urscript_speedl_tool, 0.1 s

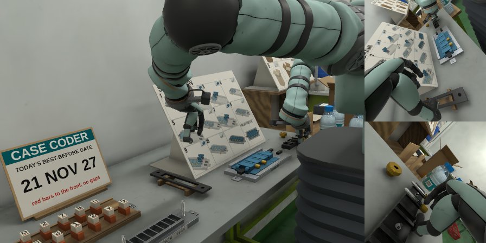R 431 386 1135, 20 95 22, 60 -30 74, 13, tips 14 20 90, 15 54 92, 6 37 62. L 20 243 759, 0 100 1, -37 1 -93, 33, tips 13 -8 92, 13 -71 92, 5 -37 62. Base. Camera 395, -1 25 97, 100 5 0

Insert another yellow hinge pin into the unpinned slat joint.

speedl(in_tool([0.000, 0.000, 0.000, 0.00, 0.00, 0.00]), a=5) # right
rq_move(233) # right
set_thumb([0.000, 0.010, 0.000]) # right
set_index([-0.002, -0.014, 0.000]) # right
set_middle([0.000, 0.000, 0.000]) # right
speedl(in_tool([0.000, 0.000, 0.000, 0.00, 0.00, 0.00]), a=5) # left
rq_move(149) # left
set_thumb([0.000, 0.000, 0.000]) # left
set_index([0.000, 0.000, 0.000]) # left
set_middle([0.000, 0.000, 0.000]) # left
set_base([0.000, 0.000, 0.00])
